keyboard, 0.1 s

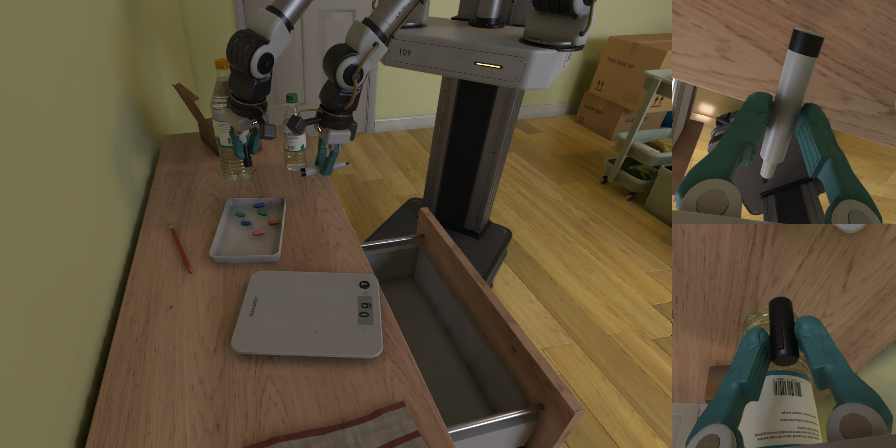R -179 348 740, -20 97 16, -66 -1 -75, 15. L -21 370 719, -20 98 4, -38 -11 92, 14. Camera 627, 0 58 81, 100 -1 0

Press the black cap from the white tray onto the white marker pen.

R> d4 r7 w2 k1 e3 l2 x15 L> a2 r5 i2 q3 x14
